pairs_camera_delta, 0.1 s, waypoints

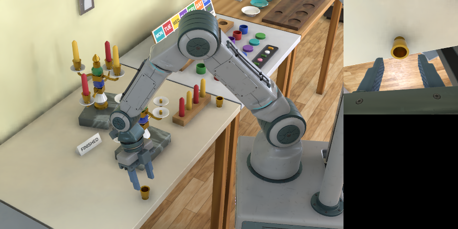R -86 200 1535, 21 87 45, 63 -47 61, 52. Base. Camera 1153, -1 -80 -60

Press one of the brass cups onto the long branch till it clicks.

position x=+0 y=-1 z=+0 rotation rx=-0.2 ry=-0.1 rz=-0.2 | base forward=+0 left=+0 turn_left=+0.0
